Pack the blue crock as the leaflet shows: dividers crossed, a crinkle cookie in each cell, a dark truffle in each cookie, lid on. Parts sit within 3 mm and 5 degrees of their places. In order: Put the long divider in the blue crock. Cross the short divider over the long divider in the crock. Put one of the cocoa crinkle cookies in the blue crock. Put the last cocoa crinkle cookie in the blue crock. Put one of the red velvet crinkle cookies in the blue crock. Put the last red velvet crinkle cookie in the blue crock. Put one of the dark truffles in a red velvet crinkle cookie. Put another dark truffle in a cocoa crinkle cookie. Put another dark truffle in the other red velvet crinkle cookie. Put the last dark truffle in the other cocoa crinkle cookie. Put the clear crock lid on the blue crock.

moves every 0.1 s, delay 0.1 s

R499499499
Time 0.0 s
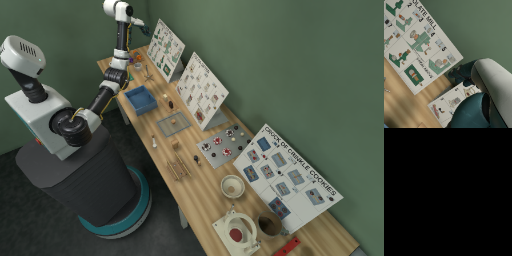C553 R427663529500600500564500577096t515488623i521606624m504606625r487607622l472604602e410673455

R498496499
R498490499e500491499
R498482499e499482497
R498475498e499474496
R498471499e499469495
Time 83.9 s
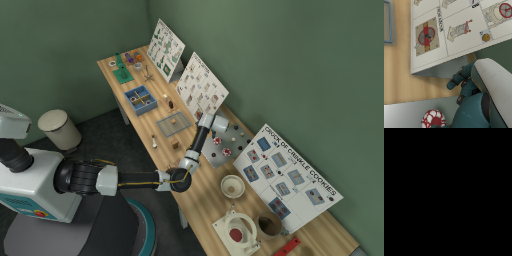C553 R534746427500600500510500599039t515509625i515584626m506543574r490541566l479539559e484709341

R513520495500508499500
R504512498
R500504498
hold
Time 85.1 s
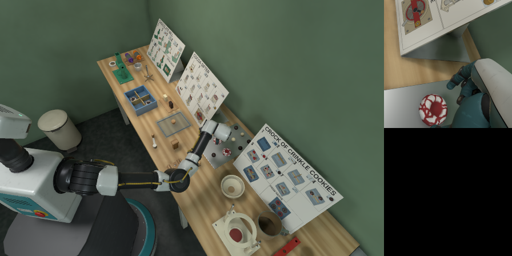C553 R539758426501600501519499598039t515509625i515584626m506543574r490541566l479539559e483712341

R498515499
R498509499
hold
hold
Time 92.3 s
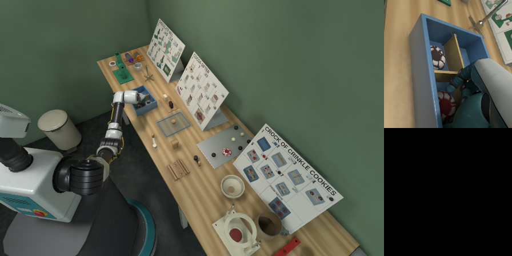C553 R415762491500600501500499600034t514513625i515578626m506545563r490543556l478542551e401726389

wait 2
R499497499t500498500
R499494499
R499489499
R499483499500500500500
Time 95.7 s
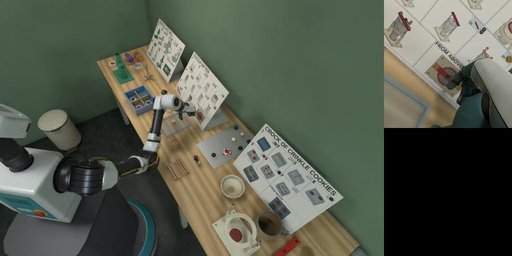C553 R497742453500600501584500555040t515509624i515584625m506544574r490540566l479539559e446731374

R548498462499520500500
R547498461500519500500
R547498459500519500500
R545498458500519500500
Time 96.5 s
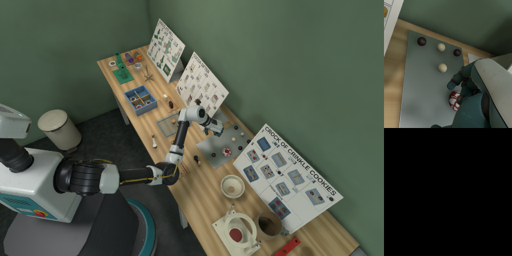C553 R534743421500600501600500506040t515509624i515584625m506544574r490540566l479539559e470723354

R536512466500515499500
R530515471500513499500
R520518480500511500500
R513518487500508500500
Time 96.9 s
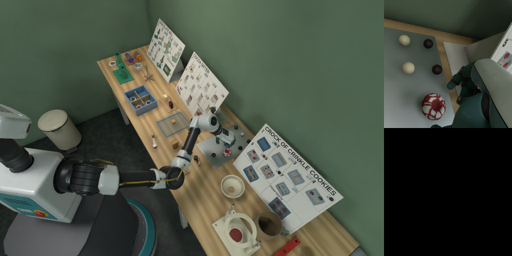C553 R549750408500600500599500484040t515509624i515584625m506544574r490540566l479539559e476719347

R505512493500505500500
R501504497
hold
hold
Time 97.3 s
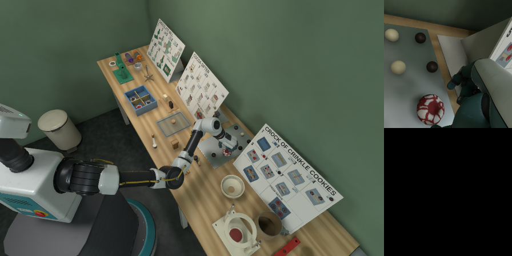C553 R551754406500600500598500480040t515509624i515584625m506544574r490540566l479539559e476720348

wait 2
R500506499500500499500
R501514499500500498500
R501520499
R500519499
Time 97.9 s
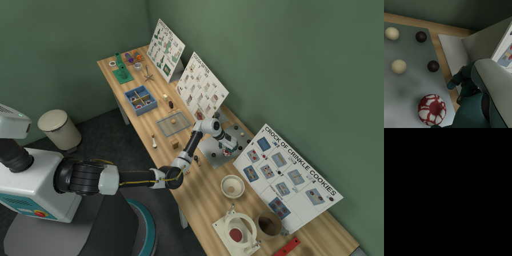C553 R551757406501600500598499480040t515509624i515584625m506544574r490540566l479539559e475721348

R499515499
R499509499
R498503499
hold
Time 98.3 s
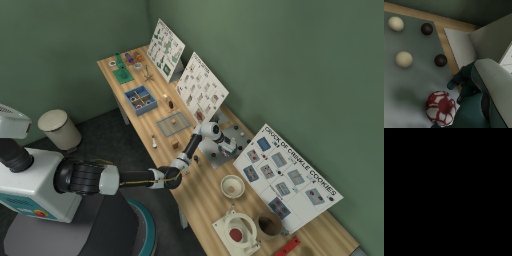C553 R552764406501600500598499480040t515509624i515584625m506544574r490540566l479539559e473723349

hold
R499498499
hold
Rt500505500i500495500
hold
Ri500495500
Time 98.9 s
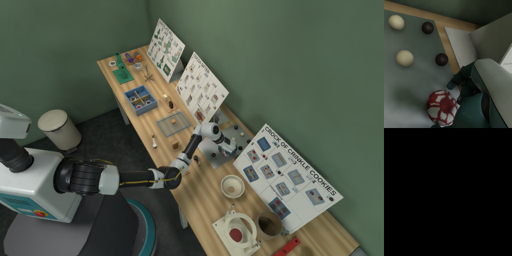C553 R552764406501600500598499480036t515511624i515582625m506544574r490540566l479539559e473723349

Rt500504500i500495500
Ri500495500
Rt500499500i500499500
Rt501504500i501496500m500500499r500500499
Rt500509499i501492499m500500497r500500497l500500497
R499493499l501500497
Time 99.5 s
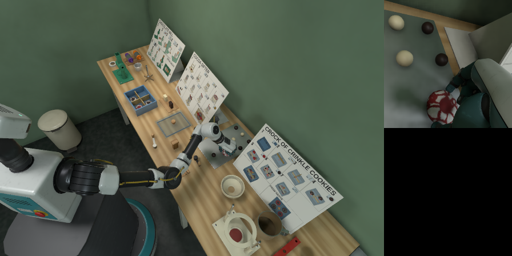C553 R552764406501600500598499480032t515514624i515577626m506544574r490540566l479539559e473723349

R499485499t501510499i501491499m500500497r500500497
R496474500i501491499m500500497r500500497l501501498
R491464503m500500497l500500498
R480461510m500500497r500500497l500500498
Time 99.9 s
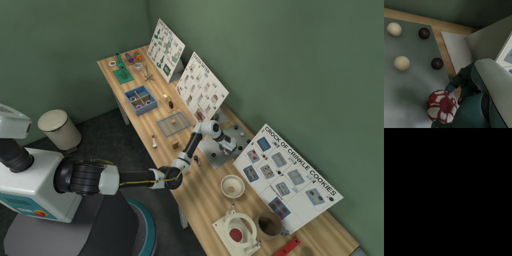C553 R551758407501600500598499480030t515515624i515577626m506544569r490540562l479540555e474722349

R467464518500501500500m500500497r500501497l500500498
R454473526
R449479529501501500500m500500497r500501498l500501498
R446485530501501500500
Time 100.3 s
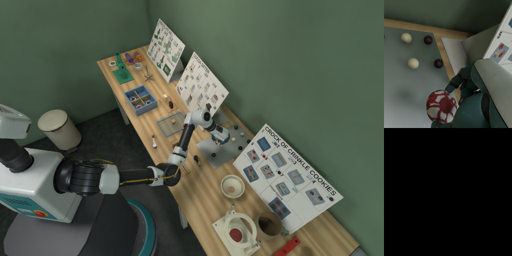C553 R535745416502600501598498479030t515515624i515577626m506544566r490541558l479540553e470724355

R446490530m500501497r500501498l500501498
R446494530500501500500
R445496531500501500500
R446497531500501500500r500501499l500501500
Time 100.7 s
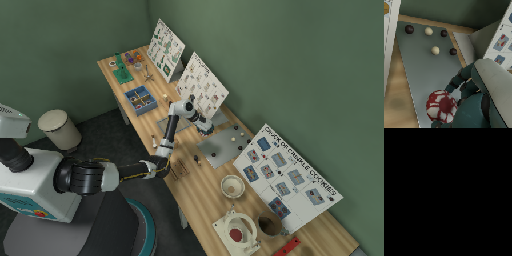C553 R517742427502600501597498478031t515515624i515577626m506545563r490541557l478541551e460728365

R446498531500501500500
R446498530
R445499530501501501500
R445498530501501501500
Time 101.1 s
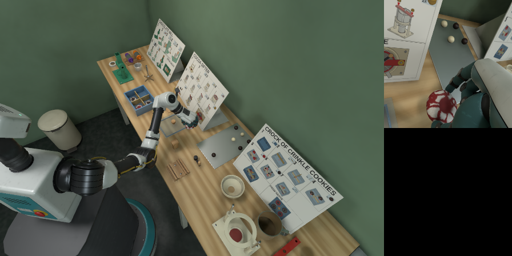C553 R496742440502600501597498476031t515515624i515577626m506545563r490542556l478542551e443730378

R446499530501501500500
R446498530500501500500
R447498530501501500500
R451498528
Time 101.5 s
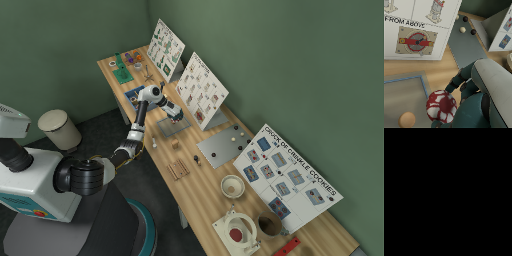C553 R473742454502600502597499475031t515515624i515577626m506545563r490542556l478542551e422725389

R456499524501501500500
R464498520
R470498516
R479498511
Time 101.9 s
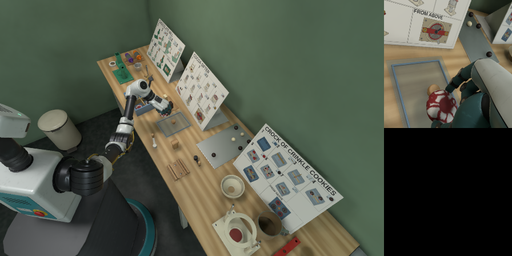C553 R459742462502600503596499474031t515515624i515577626m506545563r490542556l478542551e414721394

R489498504
R496498500
hold
hold
B501502499
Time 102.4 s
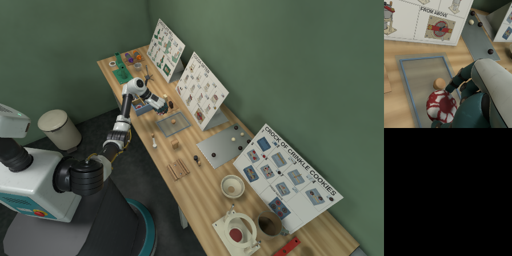C553 R455742464502600503596499474031t515515624i515577626m506545563r490542556l478542551e411719395

B505507498
B512515495
B519524492
B524532490
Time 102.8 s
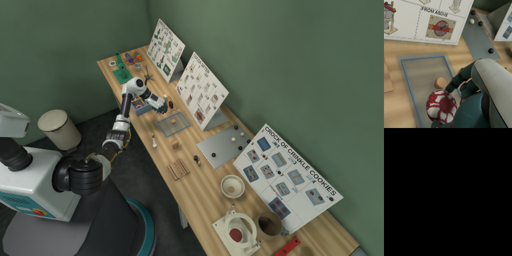C553 R454742465502600503596499473031t515515624i515577626m506545563r490542556l478542551e409719398

B529539488
B533544486
B537548484
B540552483
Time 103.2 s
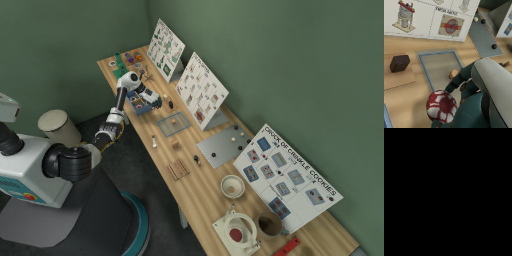C553 R444742477502600503595499470031t515515624i515577626m506545563r490542556l478542551e397719411

B542554482
B543555482
B542554483
B541553483
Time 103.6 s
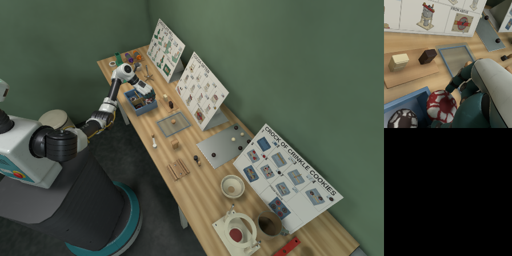C553 R431742496502600502593499464031t515515624i515577626m506545563r490542556l478542551e378719435

B538550484
B535545485
B531540487
B526534489
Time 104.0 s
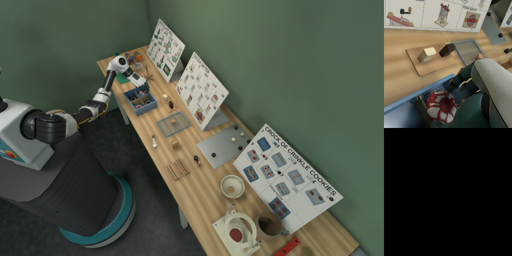C553 R422742510502600502592499460031t515515624i515577626m506545563r490542556l478542551e369719448

B520527491
B514519493
B508510497
hold
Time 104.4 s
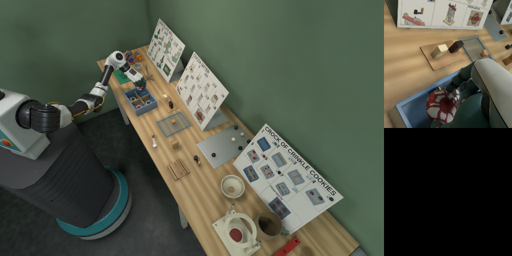C553 R416742520503600502591499458031t515515624i515577626m506545563r490542556l478542551e361719460

hold
hold
hold
hold
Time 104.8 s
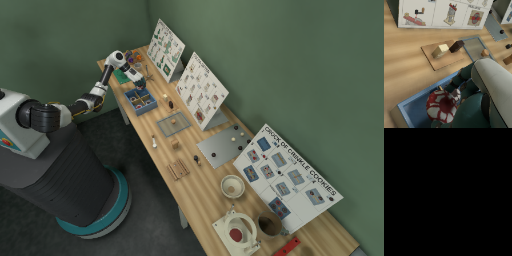C553 R417742520502600503591499458031t515515624i515577626m506545563r490542556l478542551e361719460

R498503499
R500509497500501500500
R501518496
R500523498
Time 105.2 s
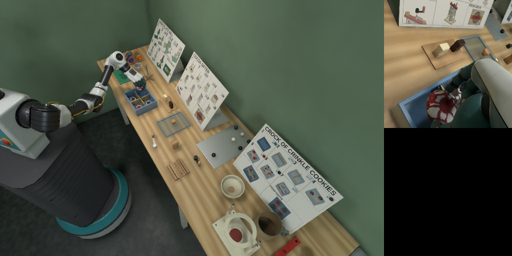C553 R417744520502600502590499457031t515515624i515577626m506545563r490542556l478542551e361720459

R499525499
R498524500
R499520499
R499516499
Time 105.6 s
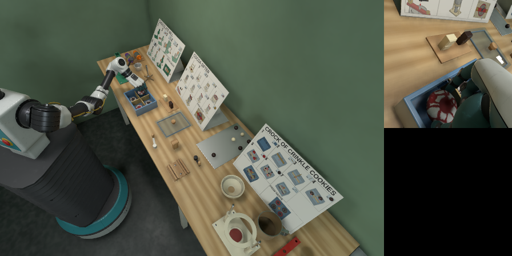C553 R417754519502600502590499457031t515515624i515577626m506545563r490542556l478542551e361723457

R499512499
R498510500
R498505500
R498503500t503509499r499501500
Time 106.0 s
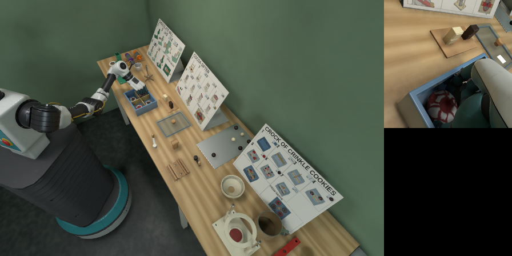C553 R417760519502600502590499457030t514516624i515577626m506545563r490542556l478542551e361724456

R498502500
hold
R498500500500500499500
hold
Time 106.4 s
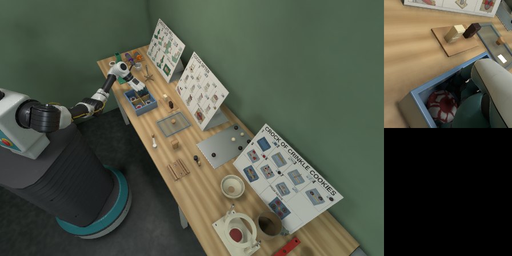C553 R417761519502600503590500457030t515516624i515577626m506545563r490543556l478542551e361725456

hold
R499497500500500500500
hold
hold
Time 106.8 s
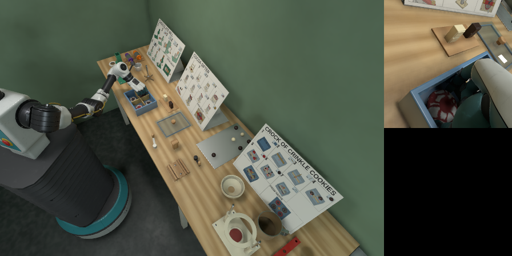C553 R417761519502600503590500457030t515516624i515577626m506545563r490543556l478542551e361725456

hold
Rt502505499i500494499
R498497501t500501500i500499500
R498497501499500499500t500498500i500502500
hold
R498496501
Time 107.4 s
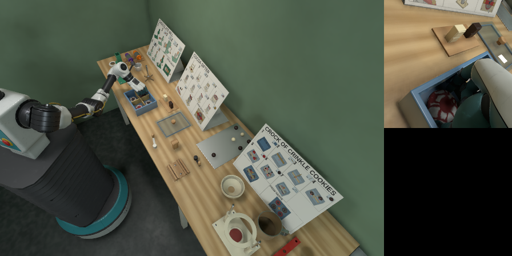C553 R417761519501600503590500457031t515515624i515578626m506545563r490543556l478542551e361725456

R498494501
R498489500
R498482500
R498473500t501497500
R498467500
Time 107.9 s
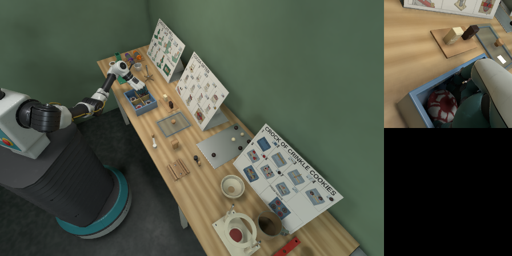C553 R417757519502600502590499457032t515515624i515579626m506545563r490543556l478542551e361724456

R498464500t501497500
R499464500t500501500m500499505r500498503l501498503
R500468499m500499506r501497504l500499503
R499481499m500500507r500498507l500499504
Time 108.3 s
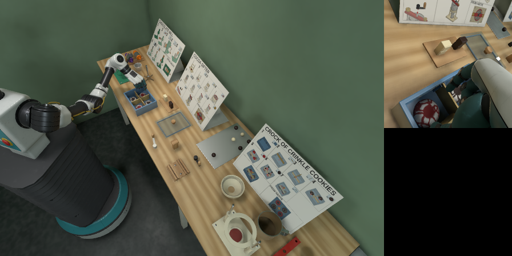C553 R417745519502600502590499457033t516513624i515579626m506544565r490542558l478541553e361721459

R499492499m500500506l500499502
Rm500500505r500500504l500500502
Rl501498503
Rm500500502r500500502
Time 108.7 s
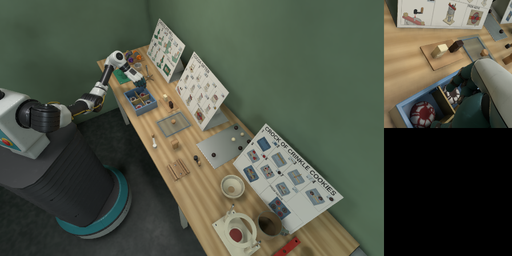C553 R417742519502600502590499457032t516514624i515579626m506544573r490540564l478540556e361719460

Rl501499503 B498496495
Rr500500501 B492487485
B486477474
B482470467
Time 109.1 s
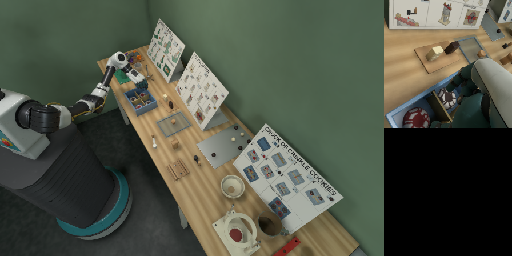C553 R422742514503600502589498455032t516514624i515579626m506544574r490540566l479539559e364719456

B480466462
B480466462
B482471466
B487479475
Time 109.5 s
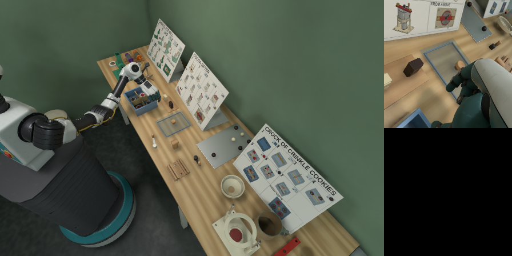C553 R446742486502600502584499445032t516514624i515579626m506544574r490540566l479539559e380720437

B493488486
hold
hold
hold
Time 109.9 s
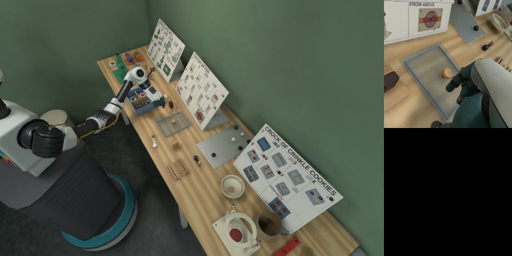C553 R451742478503600502582499442032t516514624i515579626m506544574r490540566l479539560e386719429

hold
hold
hold
hold
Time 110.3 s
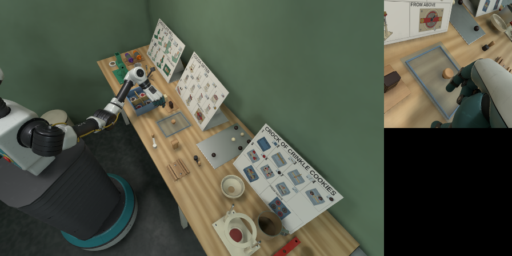C553 R452742478502600502582499442032t516514624i515579626m506544574r490540566l479539560e386719429

hold
R510498493500497500500t500505500i500495500
R523498484500493500500
R536498475500489500500i500495500
